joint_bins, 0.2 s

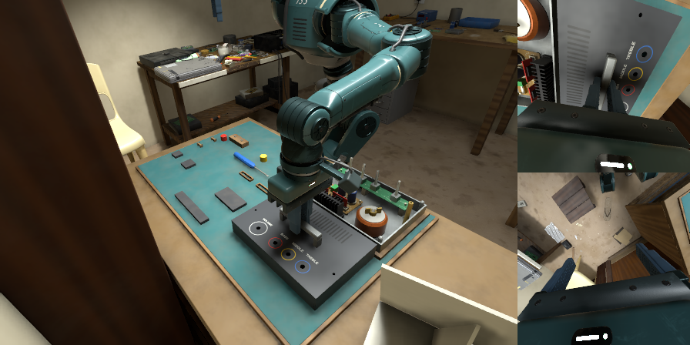R joints 139 52 -109 113 -55 97 -121, 357 -215 307, 0 0 -100, 0 100 0, 110. L joints 83 86 -89 61 -87 84 90, 355 682 69, 1 0 -100, 91 42 1, 13. Torso joints 357. Base. Camera 501 1058 477, -16 -80 -58, -97 24 -6

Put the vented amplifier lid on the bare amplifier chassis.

128 129 128 128 128 128 128 255 136 130 136 131 120 143 129 0 128 128 128 128
